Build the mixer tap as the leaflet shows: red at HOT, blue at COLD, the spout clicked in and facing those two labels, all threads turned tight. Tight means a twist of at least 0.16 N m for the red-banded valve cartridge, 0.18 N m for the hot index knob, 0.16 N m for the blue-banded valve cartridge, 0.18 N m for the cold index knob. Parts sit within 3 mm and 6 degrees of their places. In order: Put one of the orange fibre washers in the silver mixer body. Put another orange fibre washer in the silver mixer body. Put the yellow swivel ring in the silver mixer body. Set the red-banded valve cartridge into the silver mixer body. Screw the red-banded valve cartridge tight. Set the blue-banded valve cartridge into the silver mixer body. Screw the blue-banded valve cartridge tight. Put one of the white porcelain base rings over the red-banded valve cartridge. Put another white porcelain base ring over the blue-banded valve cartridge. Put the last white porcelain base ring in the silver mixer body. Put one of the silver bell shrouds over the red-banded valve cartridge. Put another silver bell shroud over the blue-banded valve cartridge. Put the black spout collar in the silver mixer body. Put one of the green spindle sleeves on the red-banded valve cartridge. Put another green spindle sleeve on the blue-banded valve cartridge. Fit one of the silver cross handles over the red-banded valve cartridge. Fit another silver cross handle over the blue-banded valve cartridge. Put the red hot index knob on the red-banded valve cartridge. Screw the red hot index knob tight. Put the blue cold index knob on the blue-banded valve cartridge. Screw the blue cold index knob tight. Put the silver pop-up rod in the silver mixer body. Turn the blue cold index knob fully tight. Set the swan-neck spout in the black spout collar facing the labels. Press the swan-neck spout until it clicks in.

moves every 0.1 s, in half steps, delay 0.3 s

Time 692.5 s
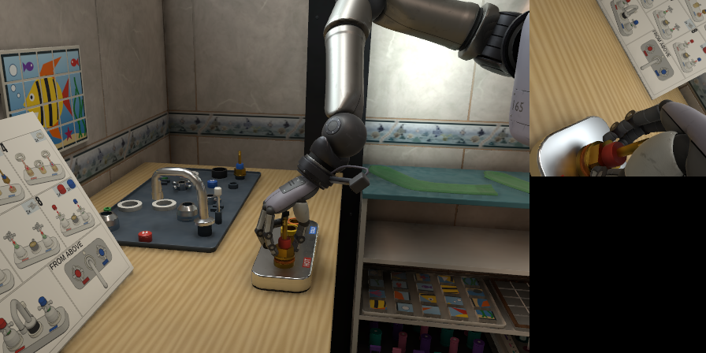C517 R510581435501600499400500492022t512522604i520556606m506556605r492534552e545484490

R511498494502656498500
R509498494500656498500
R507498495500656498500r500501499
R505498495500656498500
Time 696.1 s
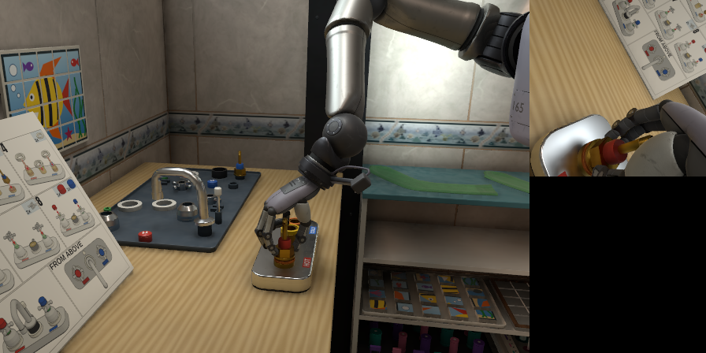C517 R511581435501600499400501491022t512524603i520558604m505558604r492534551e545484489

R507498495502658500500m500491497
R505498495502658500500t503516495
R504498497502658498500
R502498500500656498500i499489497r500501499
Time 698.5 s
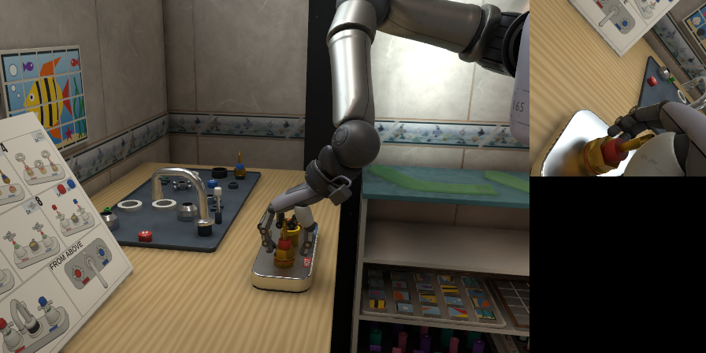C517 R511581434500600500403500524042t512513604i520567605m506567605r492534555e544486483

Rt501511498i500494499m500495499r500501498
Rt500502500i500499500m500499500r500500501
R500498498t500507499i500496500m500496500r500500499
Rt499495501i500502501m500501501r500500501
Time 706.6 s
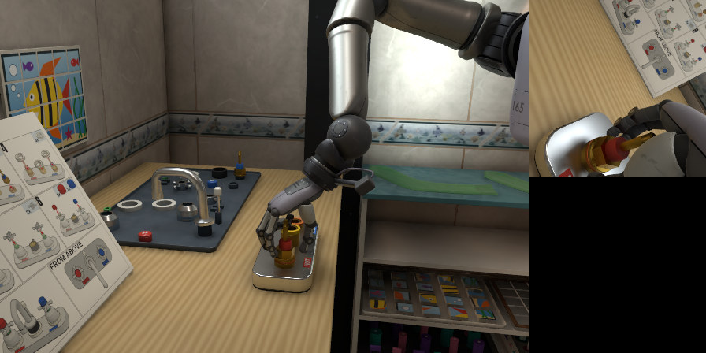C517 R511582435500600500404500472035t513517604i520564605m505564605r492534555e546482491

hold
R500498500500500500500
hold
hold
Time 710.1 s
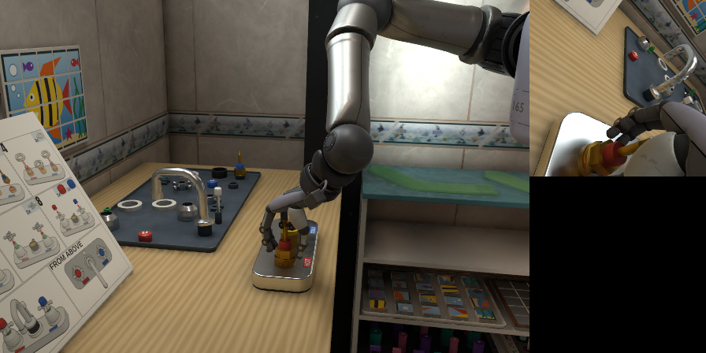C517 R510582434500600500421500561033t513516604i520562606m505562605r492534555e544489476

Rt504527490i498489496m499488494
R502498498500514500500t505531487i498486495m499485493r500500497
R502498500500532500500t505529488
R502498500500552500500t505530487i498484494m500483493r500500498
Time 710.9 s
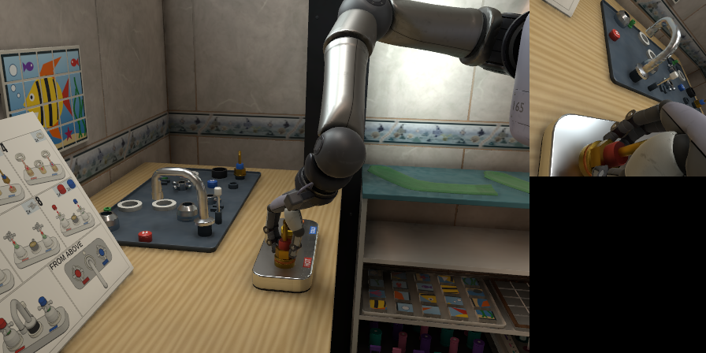C517 R510582434501600500441501581021t511523604i520555605m505557604r492534552e544492473

R502498498500572500500r500500498
R502498498500572500500r500501498
R502498498502572500500t504523492i498487496m500488496
R502498500500572500500
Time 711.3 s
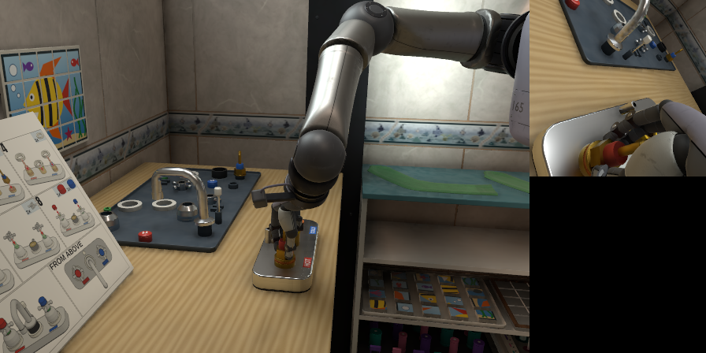C517 R510582434500600499477501597021t512523604i520556606m504557605r492534549e544497469

R502498500500572500500t507526490i498485495m500487495r499501499
R504498499500572500500t509528488i497484494m500485494
R504498499500574500500t511530487i497483494m500484493
R504498499500574500500r500501500
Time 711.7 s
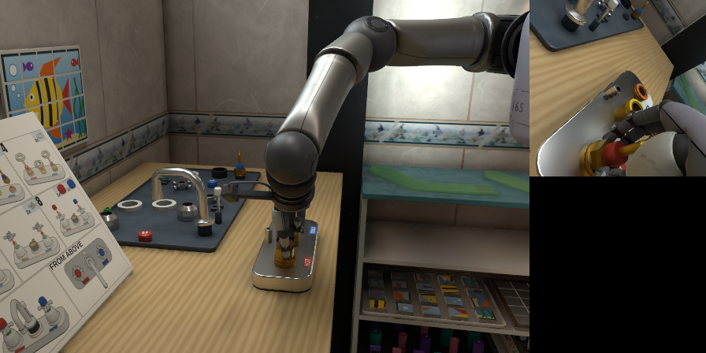C517 R510582434500600500516500599020t508524604i521555605m504557605r492535547e545503465

R504498499500574500500t513529487i496484494
R504498499500564500500t508515495i497492497m500492497
R504498497500546500500t501500500i499501500m500500501r500499500
R504498497500528500500t502498500i500502500m500502500
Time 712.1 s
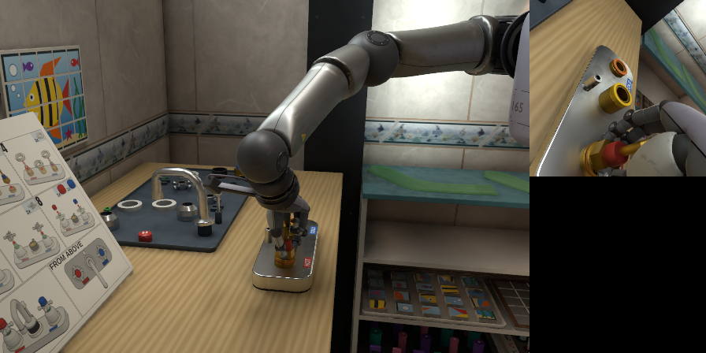C517 R510582434500600500552500585018t506525603i522554605m504556605r491536547e546509462

R502498498t502497500i500503500m500503500
Rt502496500i500503500m500504499
Rt503492501i499508500m500508500r500499502
Rt505492501i499508500m500505500r500499504
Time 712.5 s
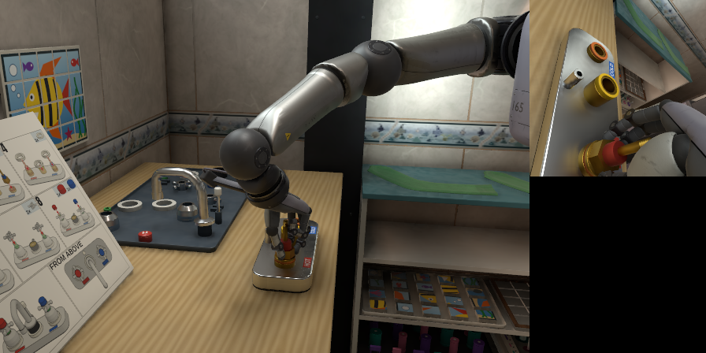C517 R510582434500600500572500570022t505522603i522557605m504558605r491536547e547513461

Rt505495501i498505500m501503500r500499506
hold
Rt502500500r500500504
Ri500499500
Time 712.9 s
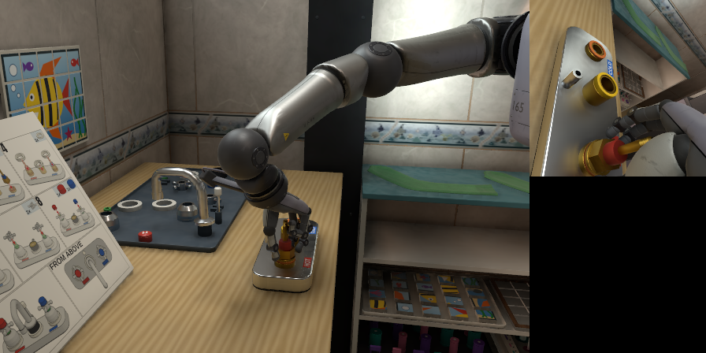C517 R510582434500600500573500569037t509515604i521565605m504564605r491534550e547513461

Rt501500500r500500502
hold
hold
R502470500t501501500
R502442502
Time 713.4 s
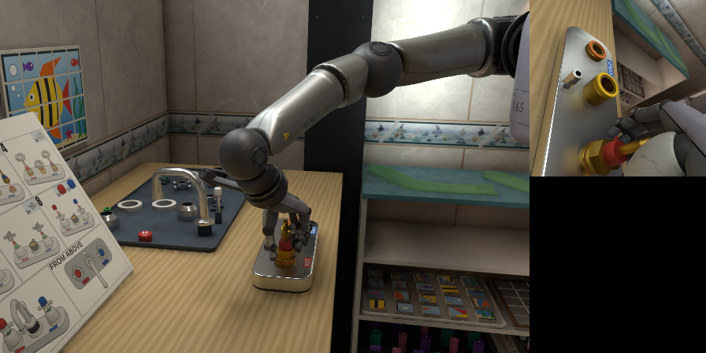C517 R510582434500600500573500569038t512514604i520564605m505565605r491534555e547513461

R500410510500498500500t501505500i499497500m500498500
R497400527500492500500t500500501i500499500m500500501
R491420563500478500500m500499500
R484450599500464500500t500498500
R480478626500454500500
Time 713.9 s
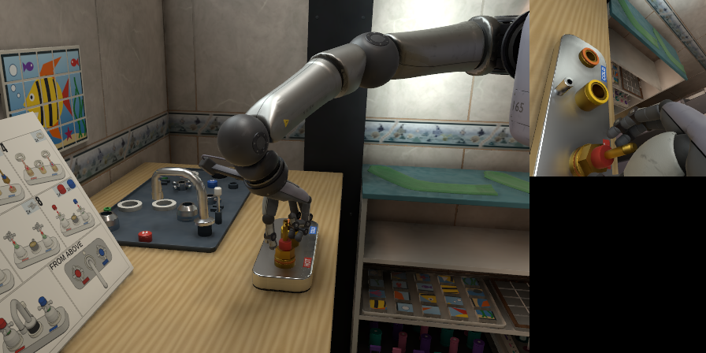C517 R510575435500600500573500569036t513515604i520564605m505564605r491534555e545508463

R477490639500450500500
R477494642500450500500
R477496642500450500500
R477498642500448500500
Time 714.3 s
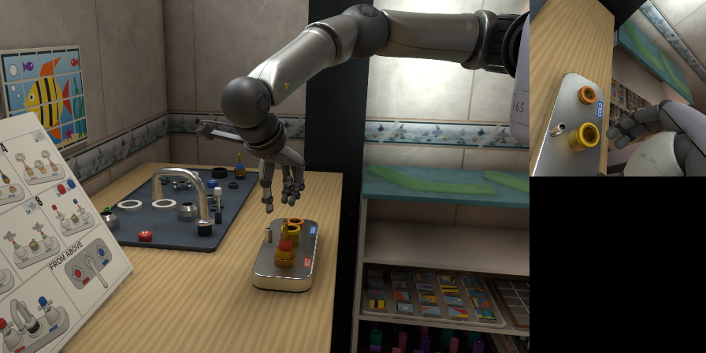C517 R507565447500600500561500579036t513515605i520563605m505563605r491534555e543497477

R477498640500448500500
R477498640502448500500
R477498640502450500500
R477498640502450500500
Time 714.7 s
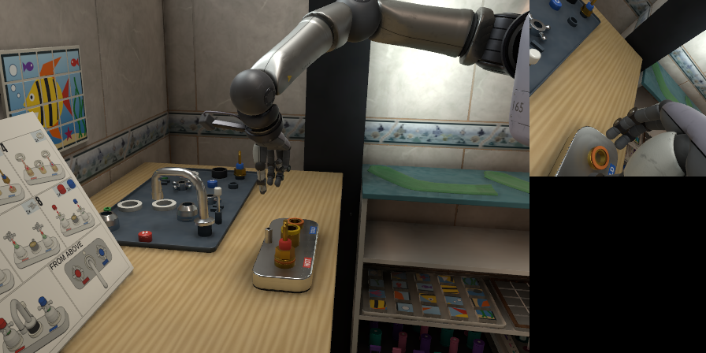C517 R503565470500600499537501593036t513515604i520563605m505563605r491534555e544491495

R477498640500450500500
R477498640500448500500
R477498640500448500500
R479500638500448502500
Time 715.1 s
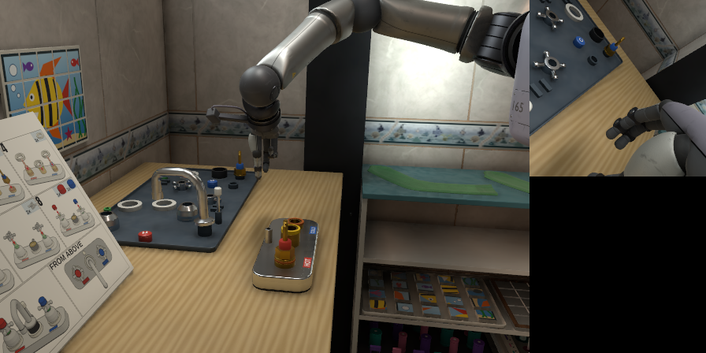C517 R499565492500600499510501599036t513515604i520563605m505563605r491534555e549487510

R479500638502448502500
R477500638502448502500
R477498640502448502500
R475500641500450500500
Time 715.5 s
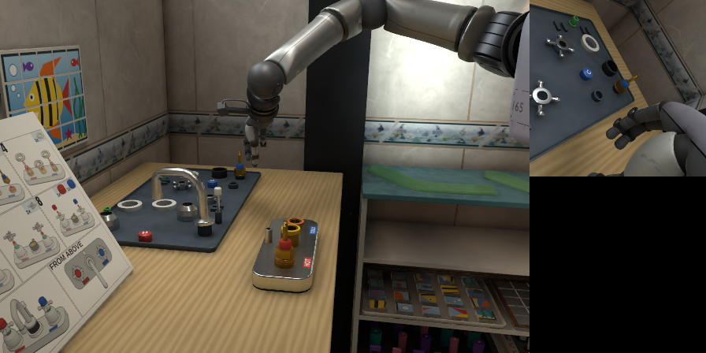C517 R495565515501600499482501598036t513515604i520563605m505563605r491534555e558486525

R477500640500450500500
R477502642500450500500
R477502638500450502500
R479504628502452502500
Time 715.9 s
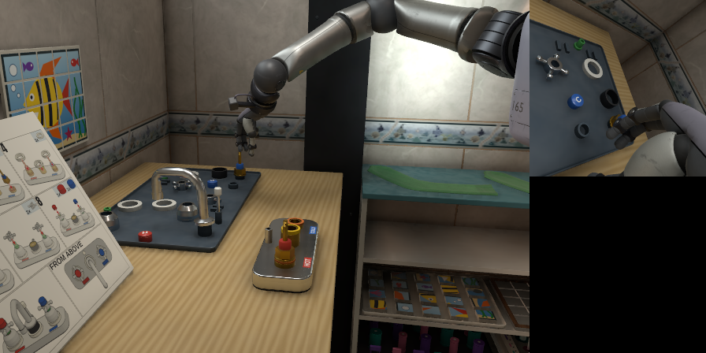C517 R491565537500600499455501589036t513515604i520563605m505563605r491534555e568488536

R482506611502458502500
R488514579502470502500
R492522546502482502500
R498522521
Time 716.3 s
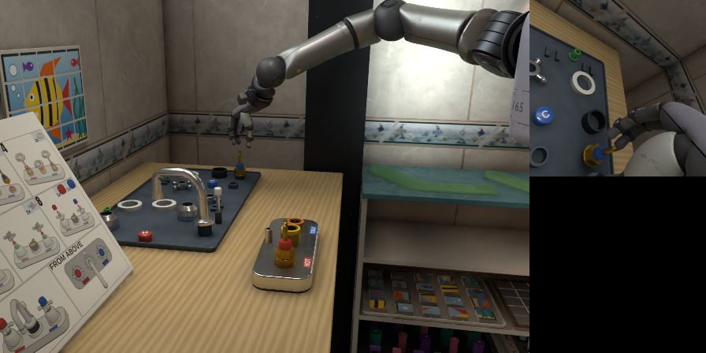C517 R487566559501600499433502574036t513515604i520563605m505563605r491534555e573493541

hold
hold
hold
hold
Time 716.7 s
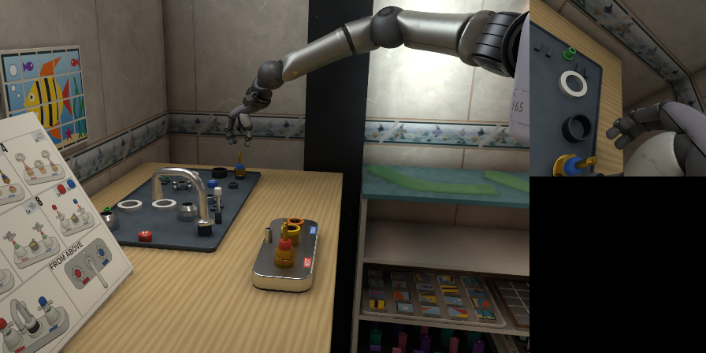C517 R486569569501600500424501565036t513515604i520563605m505563605r491534555e572496541

hold
hold
hold
R501496496
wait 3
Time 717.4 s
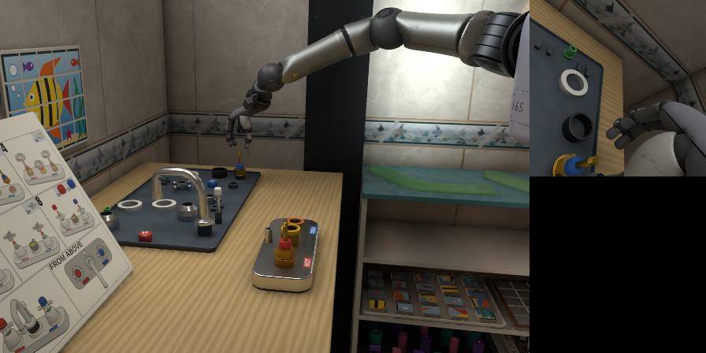C517 R485570569500600500424500565036t513515604i520563605m505563605r491534555e572497541

R502520498
R502542498
R502562498
R500568498
R502562498
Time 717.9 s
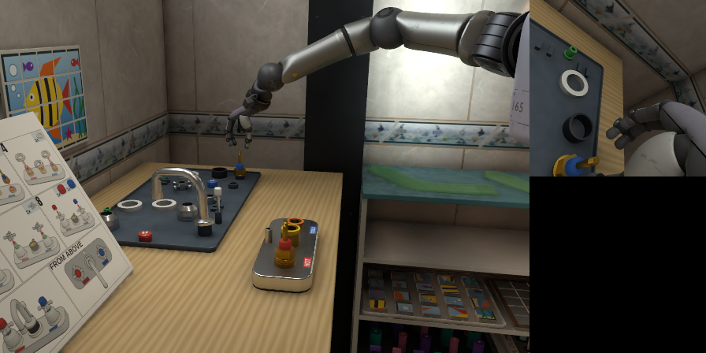C517 R485570569500600500424500565036t513515604i520563605m505563605r491534555e572497541

R502552498
R502540498
R502530498
R502520500
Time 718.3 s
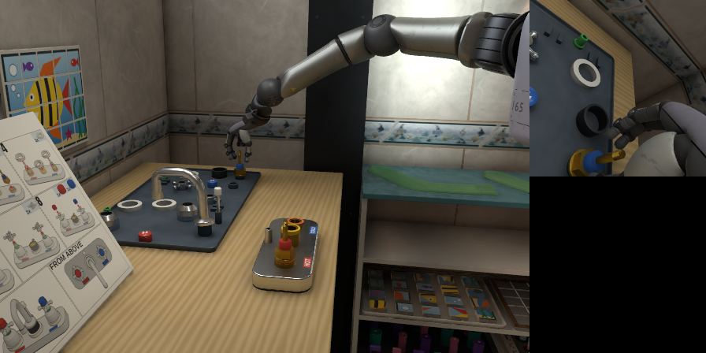C517 R485580569501600500424501565036t513515604i520563605m505563605r491534555e568501539

R502514498t500504500i500496500m500496500
Rt500512500i500489500m500489500
Rt500506500i499497500m500498500
Rt500502500i500497500m500499500
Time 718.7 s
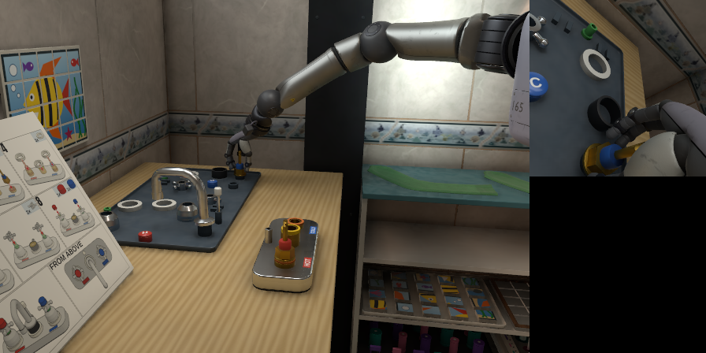C517 R485586569500600500424500565036t513515604i520563605m505563605r491534555e566504537

Rt500505499i499496499m500497499
Rt501513497i499491498m500492498r500500498
Rt502521493i499488496m500489496
Rt502521493i499489497r500500498
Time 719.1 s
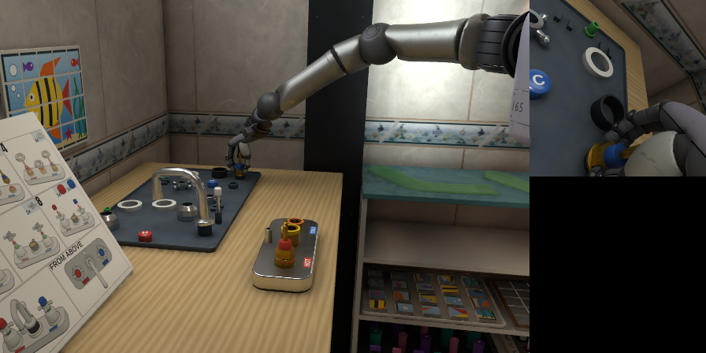C517 R485587569500600500424500565026t513520605i520558606m505559605r491534555e566505537

Rt502521493i498489497m499490496r500500498
Rm499489496r500500498
Ri498490497r500500498
Rt501517495i499492498m500491497r500500498
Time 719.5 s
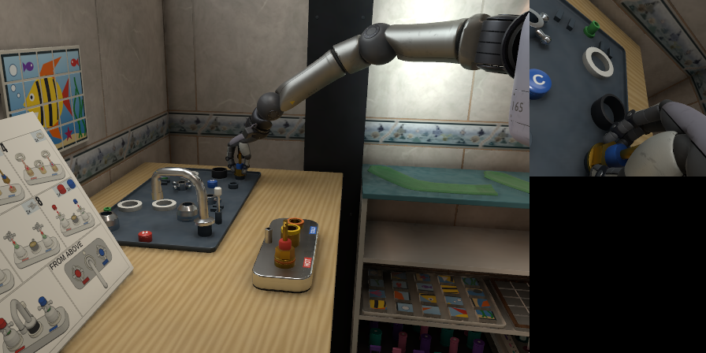C517 R485588569500600500424500565020t513523604i521555605m505557605r491534553e566505537

Rt500513496i499493498m501492498r500500498
R504496499r500501498
Rr500501498
Rm500492497r500501498
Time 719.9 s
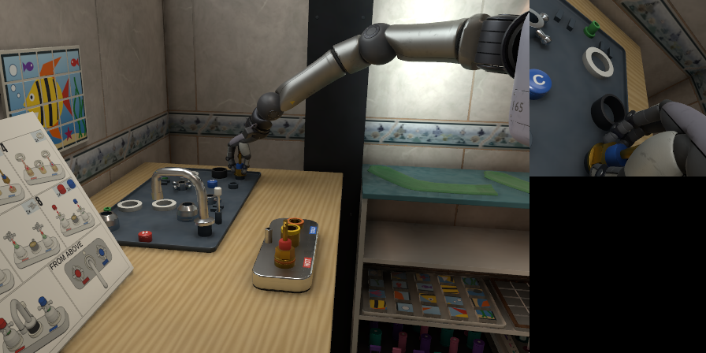C517 R485588569500600500424500565020t513523604i520555605m504556605r491534551e566505537

hold
hold
R504470499500498500500
R505442493500494500500
R513412469500484500500t499515496r500501499
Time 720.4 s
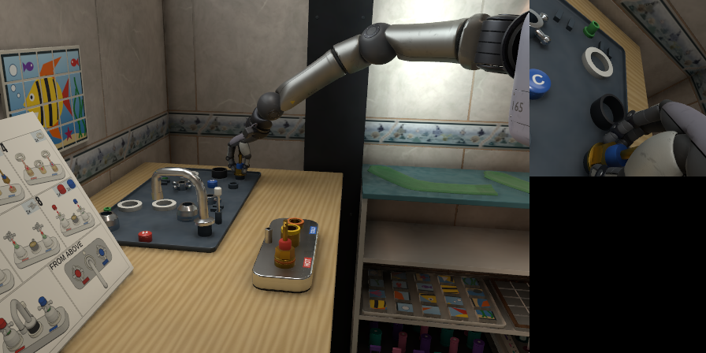C517 R485587569500600500424500565021t513523604i520555605m505557605r491535548e566505537

R523402437500472500500t499514496i499494498
R533412402500462500500t500515496i499493498
R541432379500456500500t501517495i499492498m500491496e586486549
R544452364500454500500t501519494m500490496
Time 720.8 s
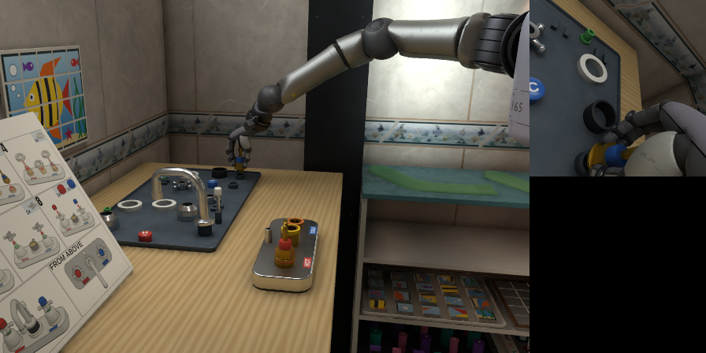C517 R486581569501600500422500562021t513523604i520555605m505556605r491536547e569501539

R547468357498454500500t501520493i498491497m500489495
R547476355498454500500
R548484353498456500500
R548490353500456500500
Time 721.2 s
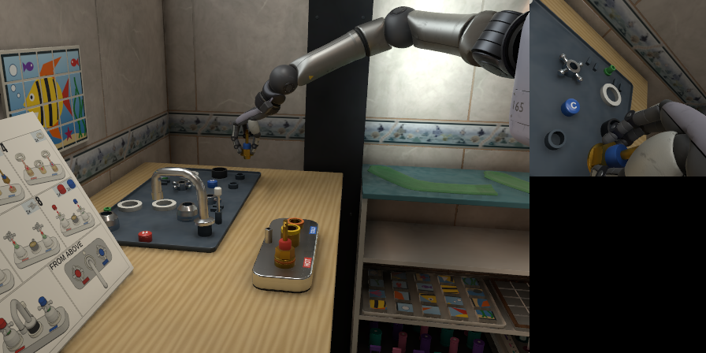C517 R491570552501600500410501544020t513522604i521554605m505556605r491536547e582496547

R548494353500456500500
R549496355500456500500
R549498355498454500500
R549498355498454500500
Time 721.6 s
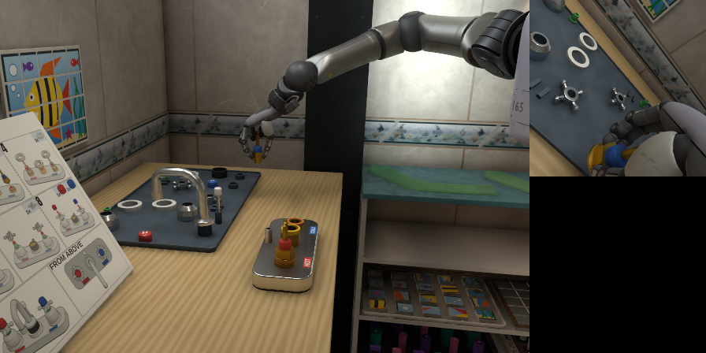C517 R498567530500600500402500521020t513523604i520554605m505556605r491536547e588499550

R549500355500454500500
R549500355500456500500
R547500355500456500500e443472468
R544502366498460498500e443476466
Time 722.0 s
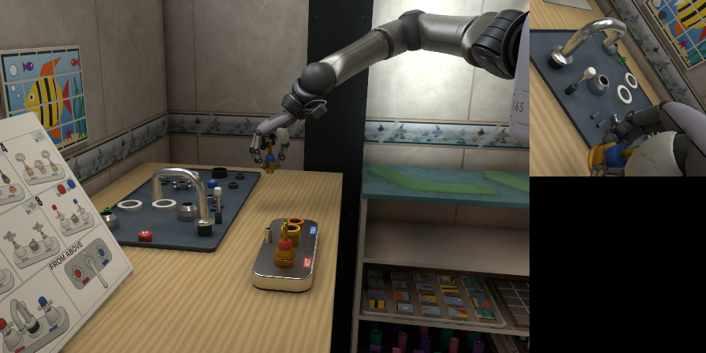C517 R506566507500600500400500497020t513523604i520554605m505556605r491536547e587497549

R538506385498466498500
R528516418498474500500
R517524450500484500500
R510522476
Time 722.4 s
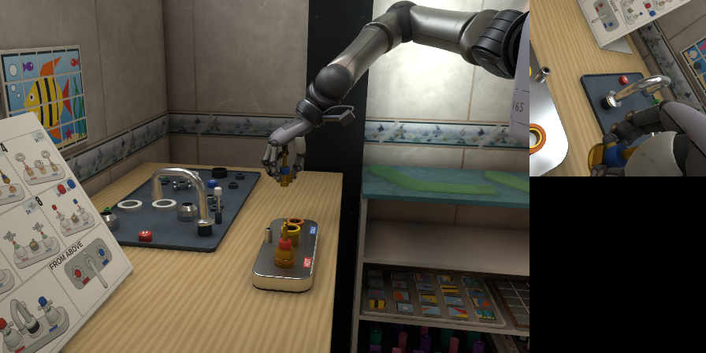C517 R513567485500600500404500473020t513523604i520554605m505556605r491536547e579493545

hold
hold
hold
hold
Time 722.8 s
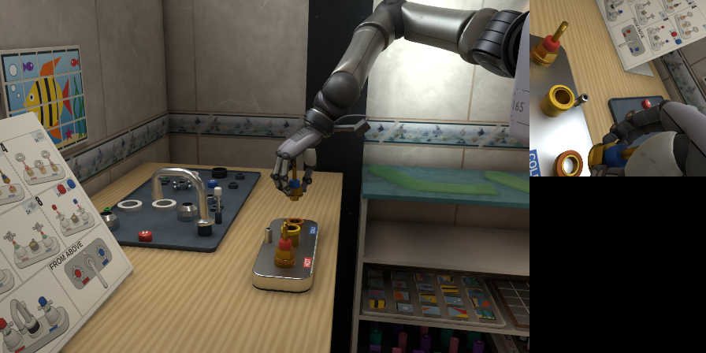C517 R517570474500600500407500463020t513523604i520554605m505556605r491536547e573492541

hold
hold
R498500498
hold
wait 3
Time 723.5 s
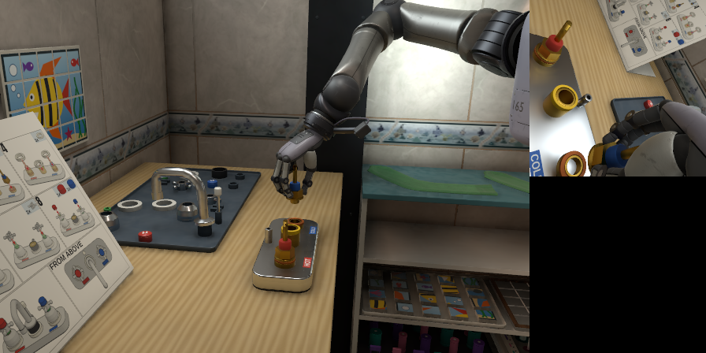C517 R517571474500600500407500462020t513523604i520554605m505556605r491536547e572492541

R506516497498500511500
R509534494493500520500
R511542492493500520500
R509538494
R505530495
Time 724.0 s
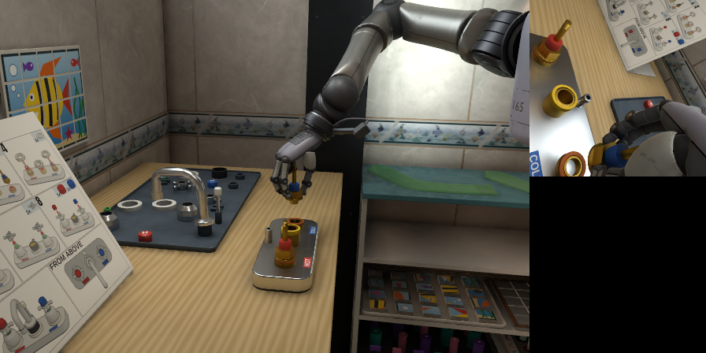C517 R516571474499600500407499463020t513523604i520554605m505556605r491536547e572492540

R502522498
R502514498
R502508500
R504504499
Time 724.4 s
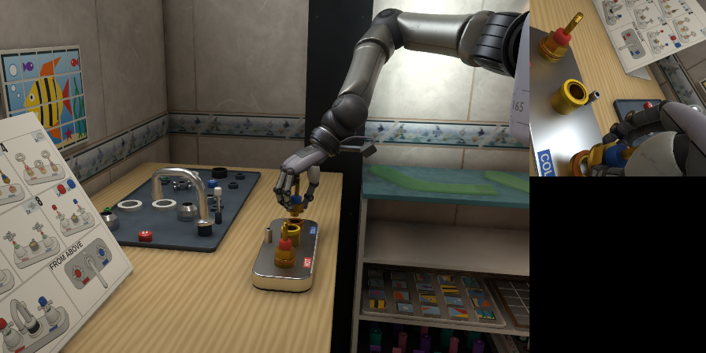C517 R517578473491600497408491463020t513523604i520554605m505556605r491536547e572498541

R504502499
R506502501
R508500501
R506500501502500498500
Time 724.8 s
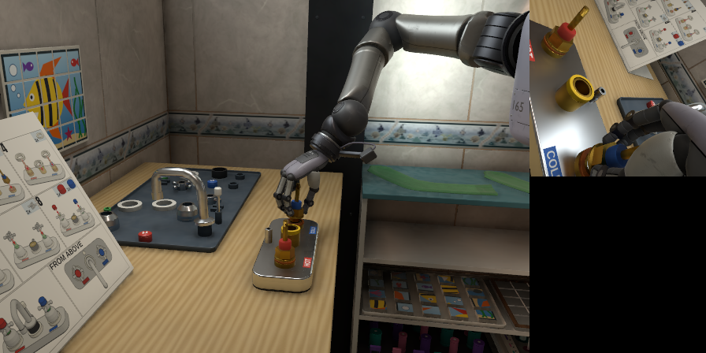C517 R517580473491600497408490463020t513523604i520554605m505556605r491536547e572499541

R504500499504500491500
R498502498506500487500
R493502495507500482500
R495500497506500487500
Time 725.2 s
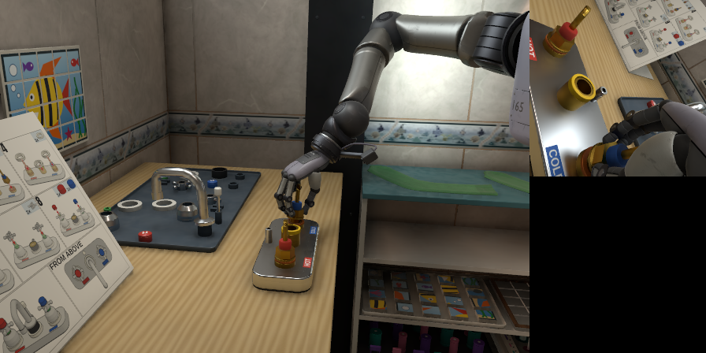C517 R518580473491600497408490463019t512524604i520554605m506558605r491536547e572499541

R495498497
hold
hold
Rt502519494m499489496
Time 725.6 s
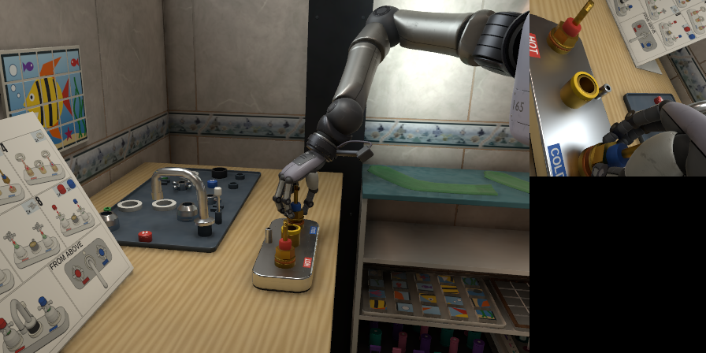C517 R518580473499600500407499462019t512524604i520554605m506558605r491536547e569496538

hold
R498498498500526500500
R498496498502570500500e474520478
R497494496502614500500
R499496496500642500500
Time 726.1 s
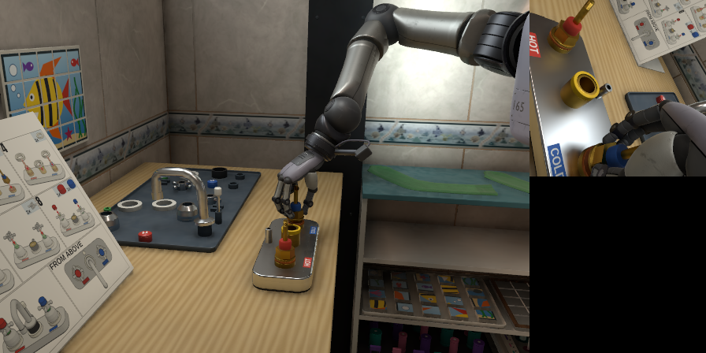C517 R517580473500600500407500462019t512524604i520554605m505557605r491536547e568495538

R500496498500652502500
R502496498500656502500e426526406
R504496497502656502500t502518494
R504496499502656500500
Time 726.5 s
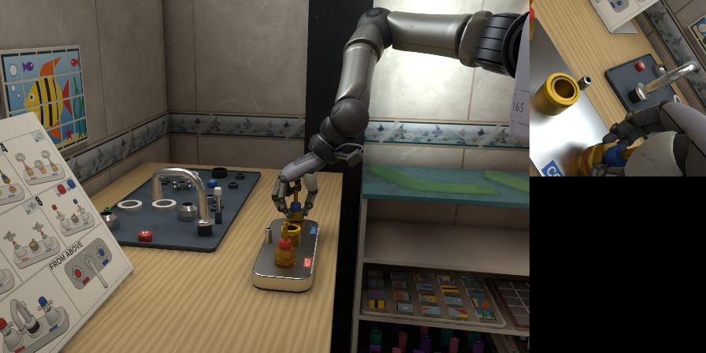C517 R517580473502600501400501509019t513524604i520554605m505557605r491536547e562498532

R504496499502656500500
R504498501502656500500e467522429
R505498503502656500500e472508436
R505496503502656500500
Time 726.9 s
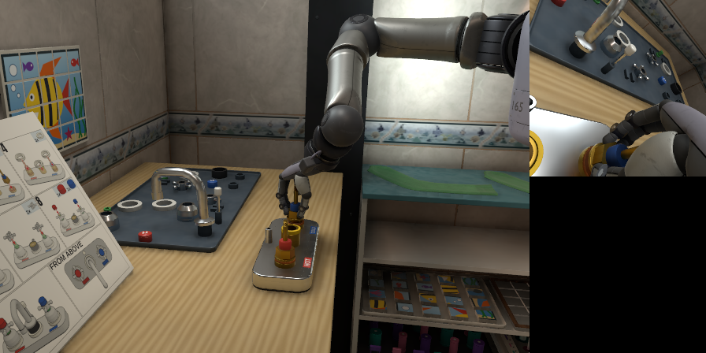C517 R516580473501600499441501581019t513524604i520554605m505557605r491536547e551502518

R505496503500656500500e488500466
R503496504500656500500
R503498504500630500500t500509498i499496499m500495499
R503498504500586500500t499500500i500501500m500501500
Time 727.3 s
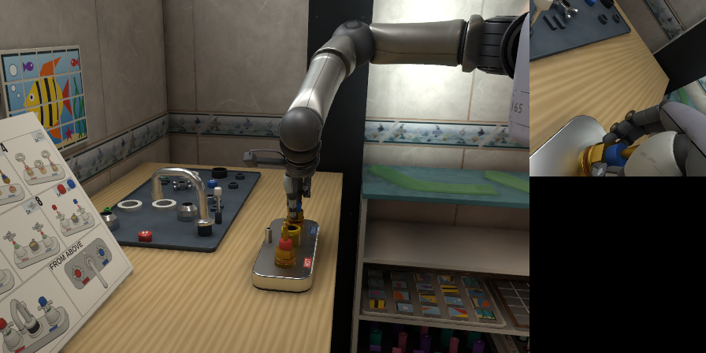C517 R516581474501600499521500598019t514524604i520554605m505557605r491536547e546504508

R502498500500518500500t500499500i500502500m500502500
R505498495500444502500t500498500i500503500m500503500
R507498493502390502500t501497500i500504500m500504500
R507496493502358502500t500492500i500508500m500507500r500499502
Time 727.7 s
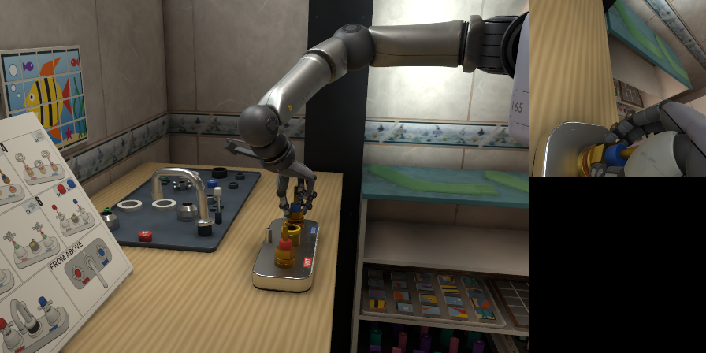C517 R516580475501600499581500559021t514523604i520555605m505558605r491536547e546506506

R507496495502348502500t499490500i500508500r500499504
R505496495500346500500t498491500i500506500r500499504
R505498495500346500500t499497500i500503500r500499505
R507498495500344500500r500499504e527458556
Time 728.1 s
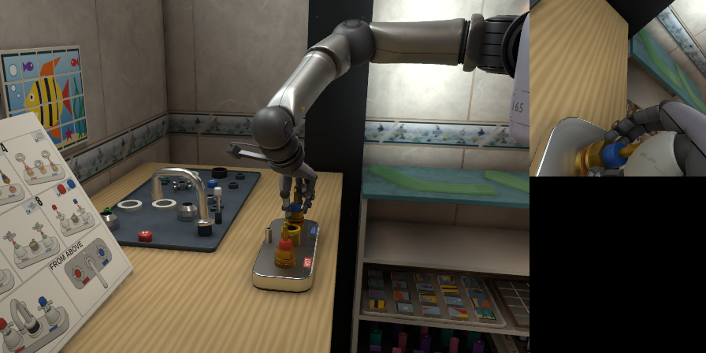C517 R517580474500600499551501586031t514518604i520560605m505563605r491536547e545503505

R507498495500344500500r500499504e535464569
R508496497500344500500
R506496497500346502500
R502496500500346502500
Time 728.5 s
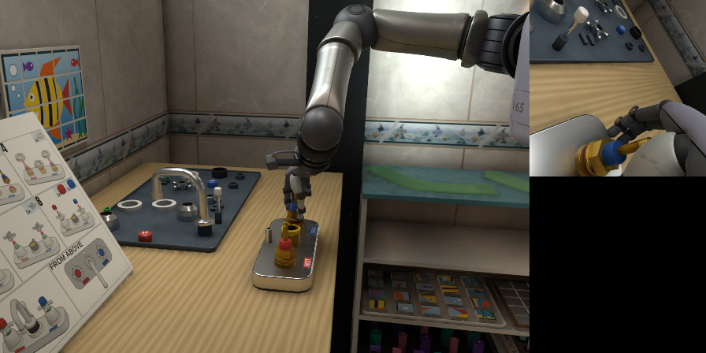C517 R517580474500600499470501595042t513511604i520566605m505566605r491534553e548496510

R500496500500344502500t500502500i500499500m500499500
R496496501500344502500t500509499i499496500m500496499r500500499e571474578
R496496501500368502500t500507500i500493500m500492500r501500500
R496500501500414502500t500506500i500494500
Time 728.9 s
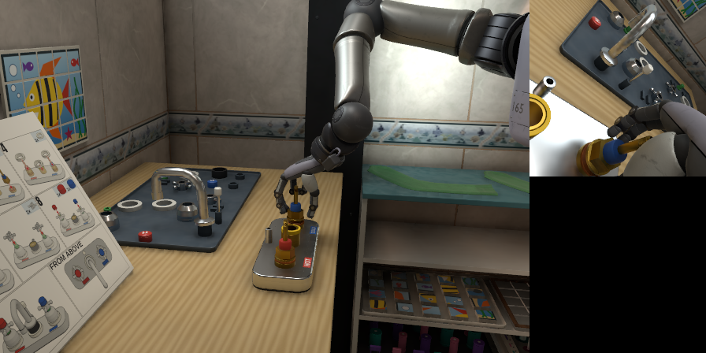C517 R517580474500600499409501541042t513512604i520566605m505566605r491534555e555491523

R500502498t500505500i500498500m500497500
Rt500501500i500498500m501497500
Rt500503500i500496500m501495500
Rt500498500m500498500
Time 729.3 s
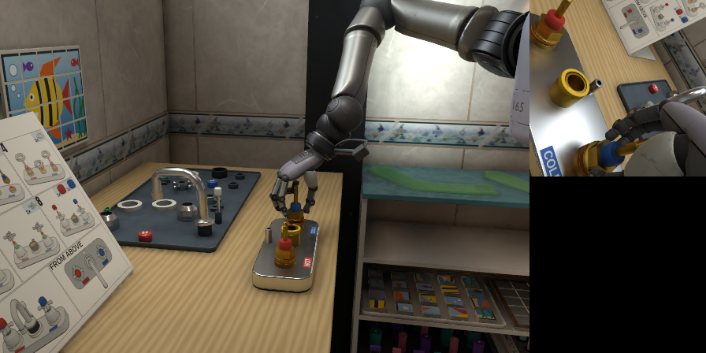C517 R517580474500600500405500468029t513519604i520560605m505560605r492534555e564487532

R500498498500526500500i500496500m500501499e499514504
R500496498500570498500t500506499i499498500m500496499
R504496497500614498500t501515497i499495499m500492498r499500498
R506496497500640500500t502521494i499492497m499489496
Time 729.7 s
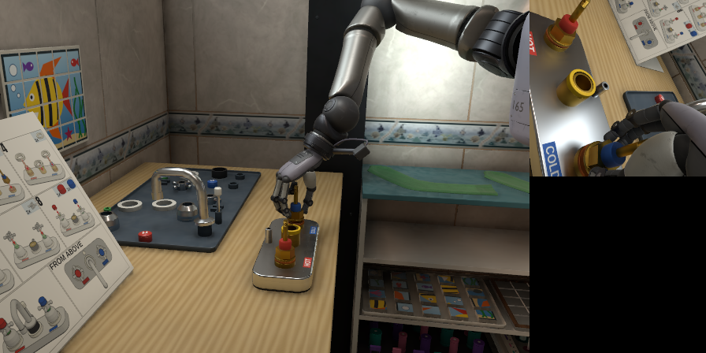C517 R517580474500600500407500462025t513520604i520557605m506558606r492534555e565486533

R507496495500652502500r500500497
R507496493502656502500t504519494i499490497m500490497e430530407
R507496493502656502500r500500498
R507496493502656500500r500500498
